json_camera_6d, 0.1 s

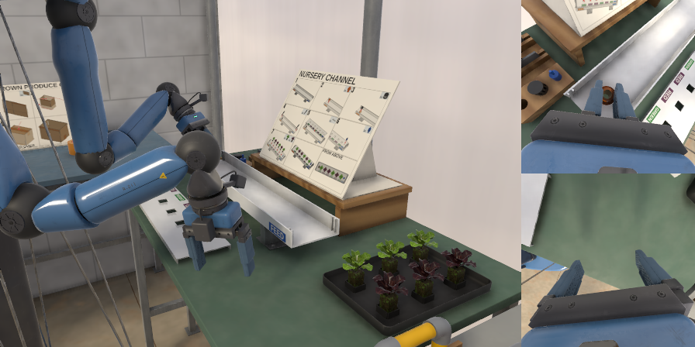R -69 170 777, 16 91 38, 92 1 -40, 94. L -151 -81 1303, 64 77 -6, -44 30 -85, 22. Base. Camera 1321, -2 -95 -33
{"right": {"position": [-0.069, 0.170, 0.777], "rotation": [0.368, -0.408, 0.835, 0.917, 0.009, -0.399], "gripper": 0.094}, "left": {"position": [-0.151, -0.081, 1.303], "rotation": [0.632, -0.567, -0.528, -0.437, 0.302, -0.847], "gripper": 0.022}, "base": [0.000, 0.000, 0.000]}

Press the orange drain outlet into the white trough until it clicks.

{"right": {"position": [-0.069, 0.170, 0.777], "rotation": [0.368, -0.409, 0.835, 0.917, 0.009, -0.399], "gripper": 0.094}, "left": {"position": [-0.151, -0.081, 1.303], "rotation": [0.632, -0.567, -0.528, -0.437, 0.302, -0.847], "gripper": 0.000}, "base": [0.000, 0.000, 0.000]}
